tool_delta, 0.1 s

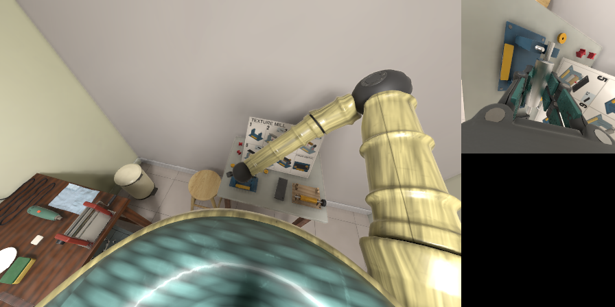R 81 758 451, 13 87 48, 21 -50 84, 28. Camera 863, 0 78 62, 100 0 0

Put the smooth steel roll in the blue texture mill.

R500493511500500501492
